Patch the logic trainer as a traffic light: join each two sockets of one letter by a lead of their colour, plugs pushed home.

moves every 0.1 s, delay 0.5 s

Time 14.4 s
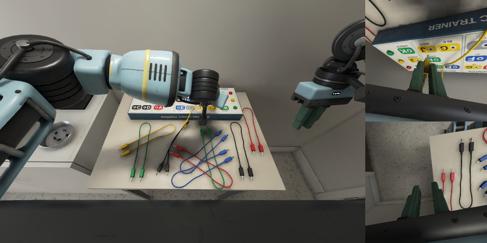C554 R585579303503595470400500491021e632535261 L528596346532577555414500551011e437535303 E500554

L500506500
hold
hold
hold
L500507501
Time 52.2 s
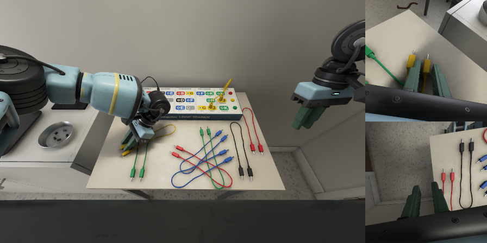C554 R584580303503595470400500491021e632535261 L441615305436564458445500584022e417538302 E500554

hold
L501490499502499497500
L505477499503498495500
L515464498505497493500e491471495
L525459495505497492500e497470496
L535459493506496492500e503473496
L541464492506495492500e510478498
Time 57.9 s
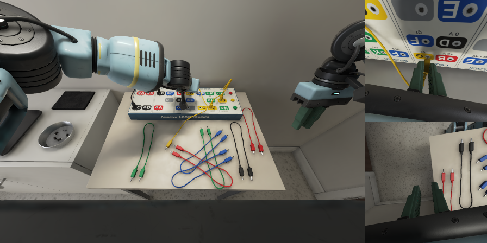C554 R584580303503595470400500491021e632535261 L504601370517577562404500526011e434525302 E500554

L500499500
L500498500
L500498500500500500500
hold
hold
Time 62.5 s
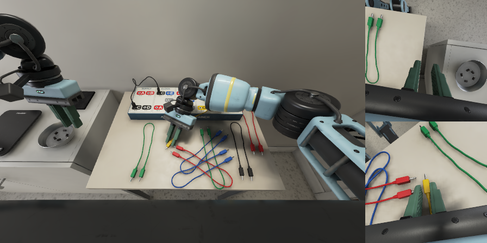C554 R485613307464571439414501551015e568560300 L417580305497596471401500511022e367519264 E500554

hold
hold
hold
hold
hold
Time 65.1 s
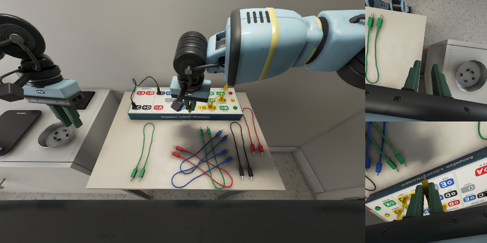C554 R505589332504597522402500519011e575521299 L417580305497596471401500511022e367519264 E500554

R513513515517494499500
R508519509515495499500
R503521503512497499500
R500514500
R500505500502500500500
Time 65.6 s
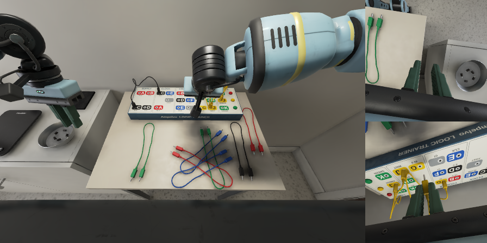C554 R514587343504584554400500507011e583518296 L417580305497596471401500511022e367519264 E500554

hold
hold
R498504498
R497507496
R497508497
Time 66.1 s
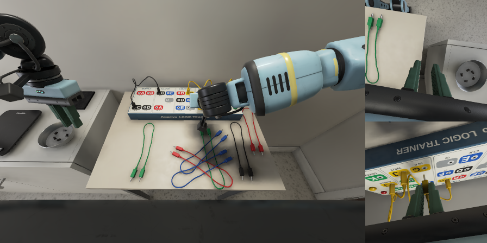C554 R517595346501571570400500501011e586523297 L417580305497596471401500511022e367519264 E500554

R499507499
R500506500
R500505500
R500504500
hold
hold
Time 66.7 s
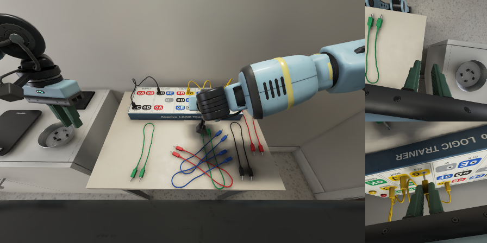C554 R516597345501571570400500501011e585525297 L417580305497596471401500511022e367519264 E500554

R500507500
R500512500499499500500
R500514500
R500516501498500500500
R500515501
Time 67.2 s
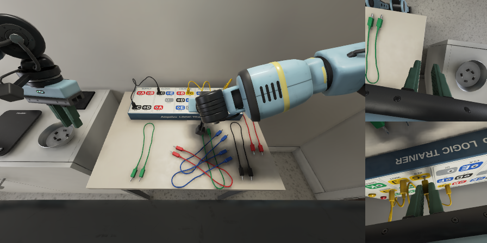C554 R516599345501571571400500501011e584526298 L417580305497596471401500511022e367519264 E500554

R500511501
R500505500
R500500500498500501500
R500498500
hold
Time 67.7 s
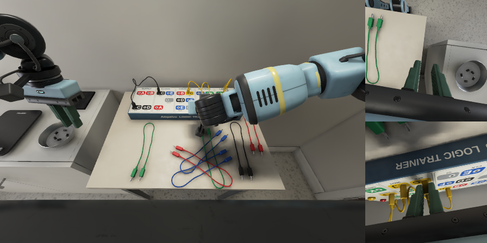C554 R516601346501570571400501501011e584528299 L417580305497596471401500511022e367519265 E500554

hold
hold
R500498499501500500511
hold
hold
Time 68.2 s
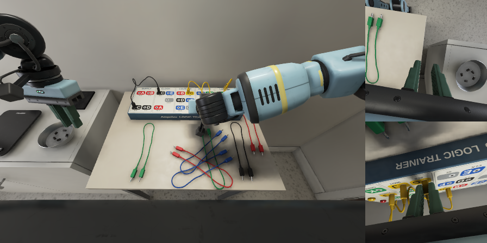C554 R516601345501571570400500501011e585528298 L417580305497596471401500511022e367519264 E500554

hold
R500501500
Le499508502
Le497515502
Le497516502
Le498517503
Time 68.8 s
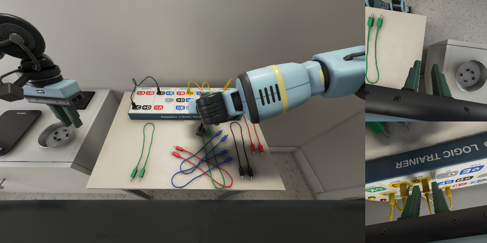C554 R516601345501571571400500501022e585528298 L417580305497596471401500511022e367519264 E500554

Le498518503
Le498517502
Le499514502
Le499515503
R500497499499500500500e499494500 L501500500e500515504
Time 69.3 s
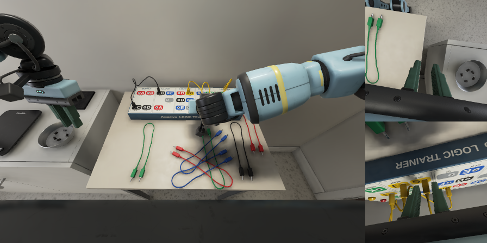C554 R516601345501571571400500501022e585528298 L417580305497596471401500511022e366524265 E500554

R500487492494500500500 L509502499498495500500e503509506
R502473483489499500500 L520503498497489500500e507505511
R511466475484499500500 L529505497497485500500e509503513
R522467470481499500500 L534506496496483499500e511501514
R533472470481498500500e539482476 L535505497496482499500
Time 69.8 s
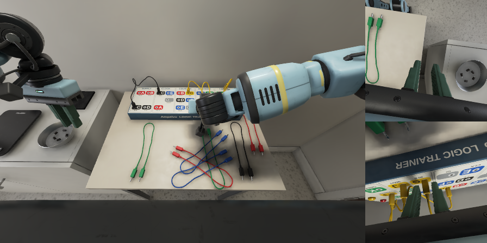C554 R516600345501571570400500501022e585528298 L417579305497596471401500511022e365532266 E500554

R543485472480498500500e545494473 L535507497496482499500
R550493474479499499500 L535507496496482499500
R552493476480499499500 L535504497496482498500
R552497476480498499500 L534506497496482498500e508501509
R552498477480498499500 L534506497496482498500e510505510
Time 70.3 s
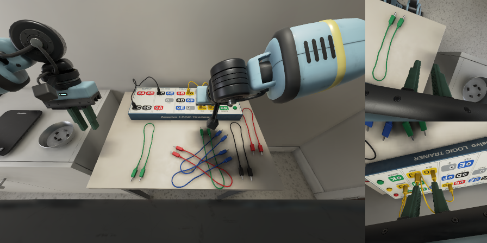C554 R523587334500586551400500499022e592516292 L430583304505594466401500487022e369537272 E500554

R553498477480499499500 L534506496496482497500
R552497477480499499500 L534506497496482497500
R553497476479498498500 L534506497497482497500
R552497476480498498500 L535505496497482497500
R547498478482499498500e513505482 L535506496497482496500
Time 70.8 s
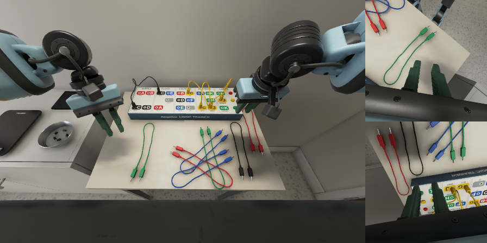C554 R549582320499599517400500495022e615515277 L449585302519591463411500454022e375538278 E500554

R538499483485499498500e508503488 L534506497498482496500e507503506
R523499490491499498500 L533506497498482496500e507501506
R509500496 L534505497498482496500
L534506497498481496500
L534506496498481496500
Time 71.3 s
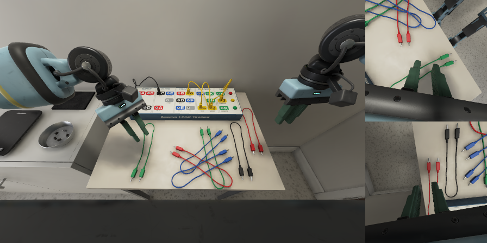C554 R576580307501598481400499492022e628522263 L468589300536587466432499427022e380542283 E500554

L534506496498482496500
L534505497499482496500
L534506497499482496500
L534506497499482495500e521499512
L534506497500482495500e523501512
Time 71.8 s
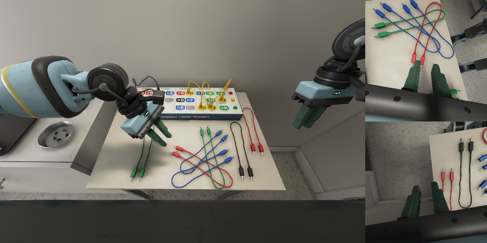C554 R584579303502596471400500491022e631522259 L487592298551583478461500408022e385544287 E500554

L534506497500481496500
L534508497500481496500
L533510498500481495500
L531513499501482495500
L529517500501482496500
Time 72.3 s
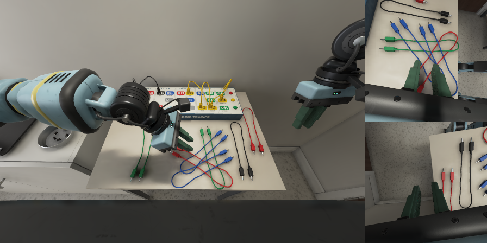C554 R584579303503595470400500491022e631522260 L506595296562578496493500400022e394545293 E500554

L523519502501484496500e527533500
L514520504501488496500e517527497
L506514502501493498500
hold
L500500500
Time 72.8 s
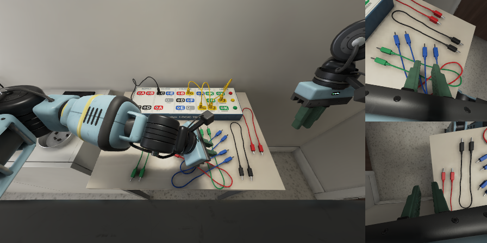C554 R584580304503596471400500491022e631522260 L523601295565574518527500404022e410556298 E500554

hold
L500501501
L505507504
L510513506500499500500
L512515506
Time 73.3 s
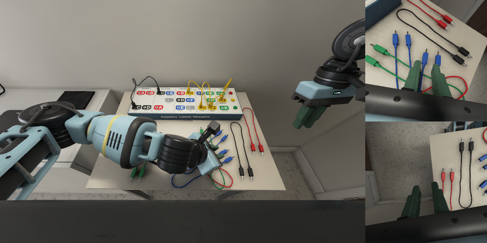C554 R584579304503596471400500491022e631522260 L529608295565571529541500409022e419567298 E500554

L511514506
L509511505
L507509504
L504505502
hold
L501503501500500500478
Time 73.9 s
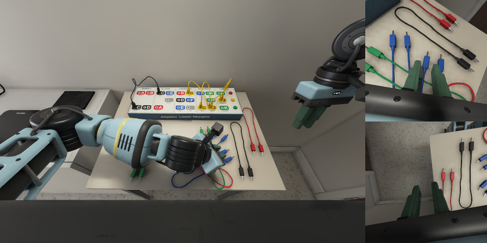C554 R584579303503596471400500491022e631522260 L533613298564571529542500409022e422570297 E500554

hold
hold
hold
hold
hold
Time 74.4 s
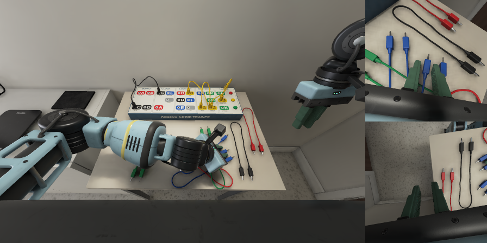C554 R584579304503596471400500491022e631522260 L535616299564571529542500409021e424572297 E500554

L498489500499501501500e499488504
L493475499499503502500e495475508
L486461497499505503500e487465509
L478455494499507503500e479459507
L470454493499509503500
L465458492499509504500
L462460491499509504500
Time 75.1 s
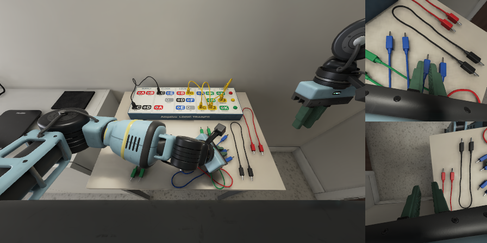C554 R584579304503596471400500491022e631522260 L535614299564571529541500409011e424571297 E500554

L459462490499509504500
L459463490499509503500e459467483
L459463490499509503500
L459462491499509504500
L458462491499509504500
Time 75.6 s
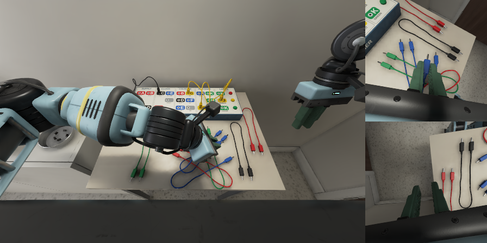C554 R584580304503596470400500491022e631522260 L522592297563575520529501404011e411550299 E500554

L459462491499509504500
L458462490500509504500
L458463490500509504500
L459463491499509504500e475490474
L459462492499509504500e480488475
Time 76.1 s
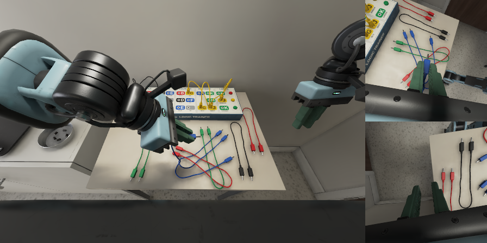C554 R584579304503596471400500491022e631522260 L500571291561579508513500401011e390534290 E500554

L459462491500509504500
L458462490500509504500
L458463491500509504500
L459463492501509504500
L461465495501509505500
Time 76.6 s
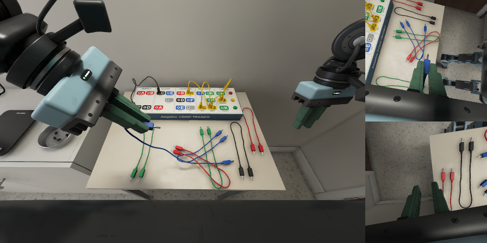C554 R584579304503596471400500491022e631522260 L478550286556583498497500400011e374527276 E500554

L473478510501510507500e504491503
L488494526502512509500
L506511533503514511500
L518523533505514512500
L524527532506514512500e533494532
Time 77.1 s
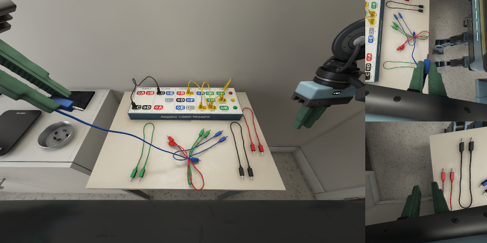C554 R584579304503596471400500491022e631522260 L456530281550586490480501402011e367523265 E500554

L524526531507514512500e531489525
L524526531508514511500e530484519
L524527531508514511500e529487517
L524527531509514510500e531492518
L524527531510514510500e532489515
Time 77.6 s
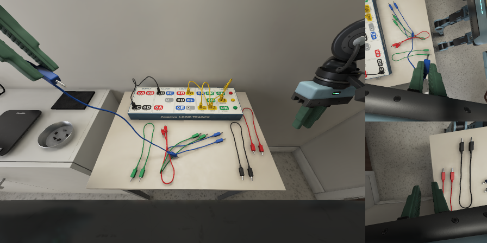C554 R584579303503596470400500491022e631522259 L452529293532594485457500410011e376520275 E500554

L524527531510514509500e532491514
L524527531511514509500
L524527532511514508500
L524527532511514508500
L524527531512515507500
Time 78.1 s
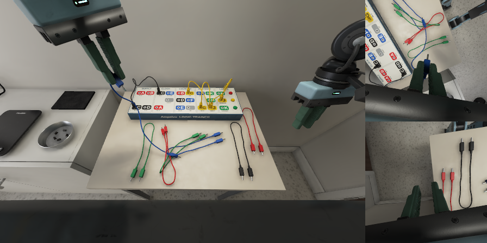C554 R584579304503596471400500491022e631522260 L465543309508599493435500424011e393514287 E500554

L524527531512515506500
L524526531512514505500
L524526531513514505500
L525527531514515504500
L525527531514515503500
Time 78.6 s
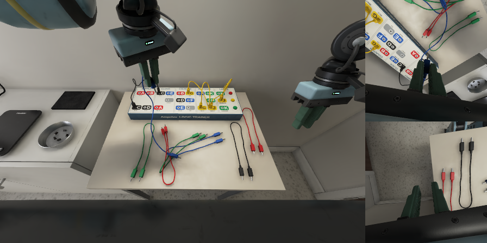C554 R584580304503596471400500491022e631522260 L478558326492599511417499444011e410514295 E500554

L524528530513514503500
L522529529513514502500
L521533527514514501500e512516504
L518536523514514501500
L512534515511510500500
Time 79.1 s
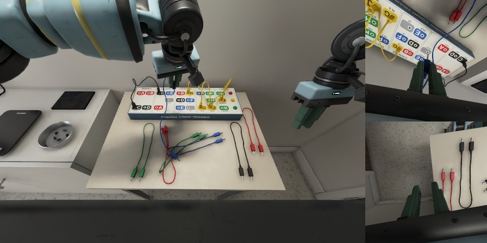C554 R584579304503596471400500491022e631522260 L491572343488592536405500469011e424519300 E500554

L505529507508507499500
L501517502
L500506500
hold
hold
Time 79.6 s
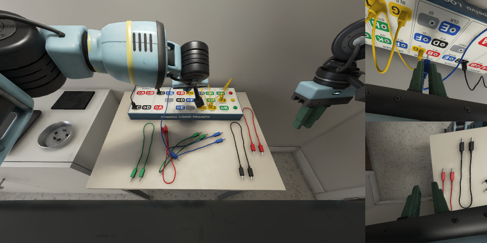C554 R584579303503596471400500491022e631522260 L502589357496580560400499495011e433528302 E500554

L499504499
L499509499
L500510499
L500508499
L500505500
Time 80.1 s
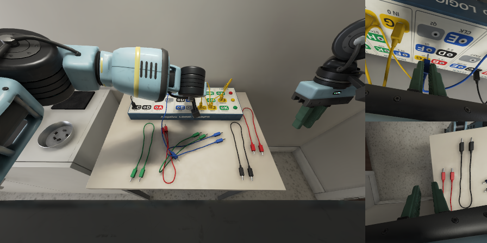C554 R584579304503596471400500491022e631522260 L504597359501576565400500501011e432533303 E500554

hold
L500503500
hold
L500504500
L500508500
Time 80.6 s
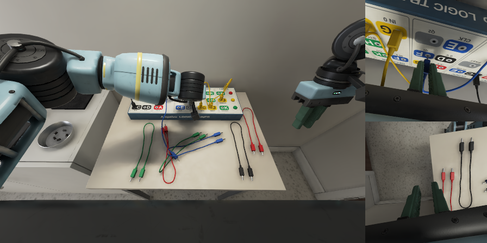C554 R584579304503596471400500491022e631522260 L503600359501575566400500501011e433535303 E500554

L500512500
L500515501498500500500
L500517501
L500517501
L500512501
L500506500
L500500500499500500500
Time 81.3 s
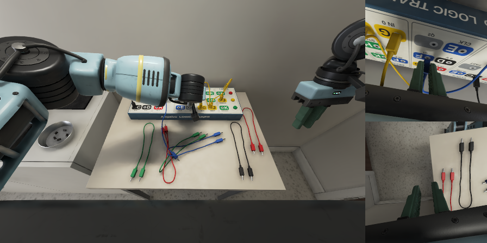C554 R584579304503596471400500491022e631522260 L504601359501575566400500501011e433536303 E500554

L500499500
hold
hold
hold
L500499500500500500511
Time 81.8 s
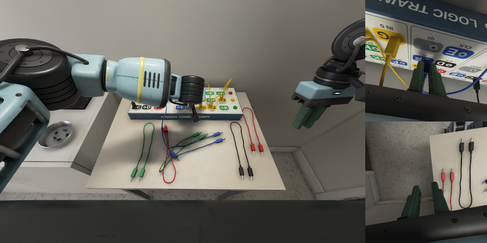C554 R584579304503596471400500491022e631522260 L504603359500575566400500501011e433536303 E500554

hold
R500500500
hold
L500498499499500500500
L500488495496498500500
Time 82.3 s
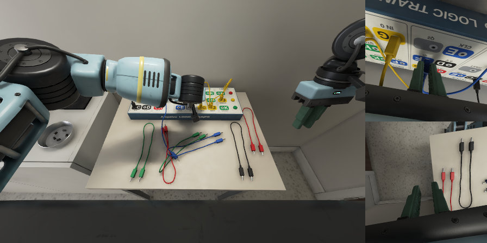C554 R584579303503596471400500491022e631522259 L504603359500575566400500501011e433536303 E500554

L500477490494495500500
L500474489493490500500
L501478489493485500500
L503481488494483499500
L504483486494483499500
L506485485494483498500
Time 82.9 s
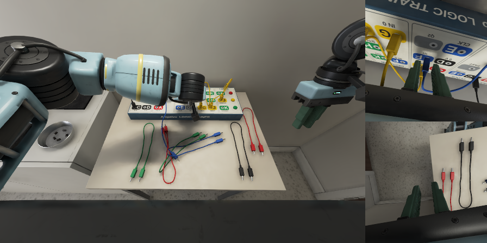C554 R584579304503596471400500491022e631522259 L504600358500577564400500500022e433535303 E500554

L507487483495482498500
L509490482495482498500
L510492482494483498500
L511495481494483497500
L511498481495483497500
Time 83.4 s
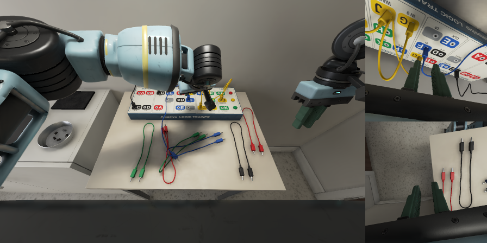C554 R584579304503596471400500491022e631522260 L505588351486584552404500474022e439528302 E500554

L512500481496483496500
L513502481496483496500
L513503481496483496500
L512503482496483496500
L512502482496482495500
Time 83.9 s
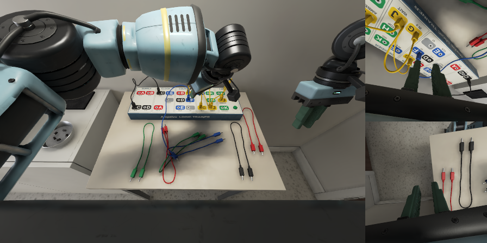C554 R584579304503596471400500491022e631522260 L510583341475590536417500444022e449527301 E500554

L512502481497483495500
L513503481497483495500
L513503481497483494500
L513504482498483494500
L513505482498483494500
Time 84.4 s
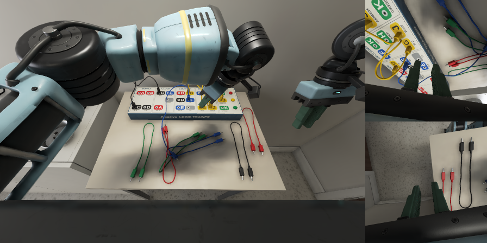C554 R584579304503596471400500491022e631522260 L516584331472594521440500420022e457529299 E500554

L513507482498482494500
L512509484499482494500
L512512486499483494500
L512514487500483494500
L511516490500483494500
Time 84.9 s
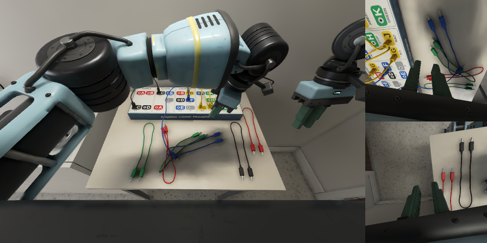C554 R584579304503596471400500491022e631522260 L523585321478597508469500405022e461533298 E500554

L509519493500483494500
L506521497501483494500
L505521499501483495500
L505520500501486495500
L504518501501490496500
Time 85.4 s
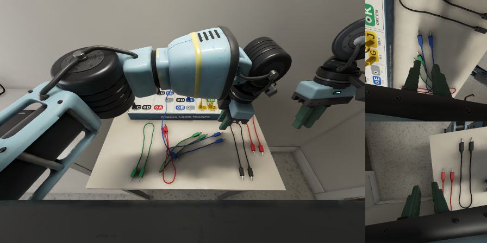C554 R584579304503596471400500491022e631522260 L530591312487599500502500400022e461538299 E500554

L502511501501494498500
hold
L500500500
hold
L499502500500501500500
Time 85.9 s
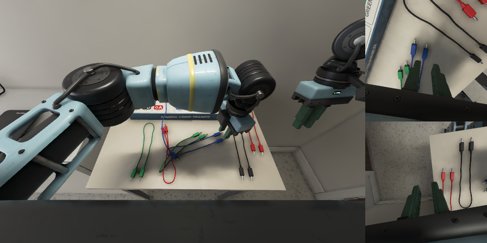C554 R584579304503596471400500491022e631522260 L534602310498600499532500405022e459545299 E500554

L498511501500502500500
L497520501500504499500
L497522501
L498519501500502500500
L499516500
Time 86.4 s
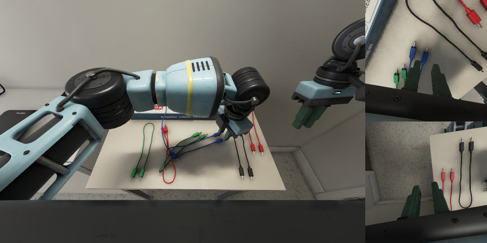C554 R584579304503596471400500491022e631522260 L534604311500600500537500407022e458547299 E500554

L500513500
L500508500
hold
hold
L500500500500500500478
